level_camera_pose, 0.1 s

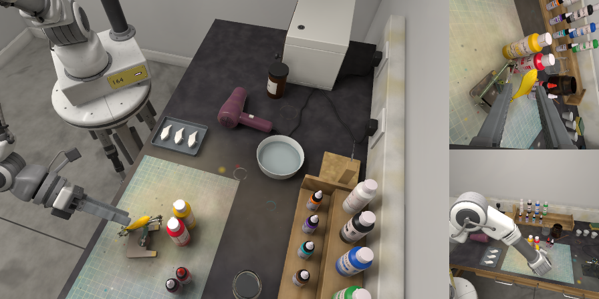R -249 607 212, 77 61 -17, 44 -71 -55, 35. Camera 735, -4 84 53, 100 4 0
R438652303577561483544429445035

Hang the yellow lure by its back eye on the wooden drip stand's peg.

R436653302586546476521427435035
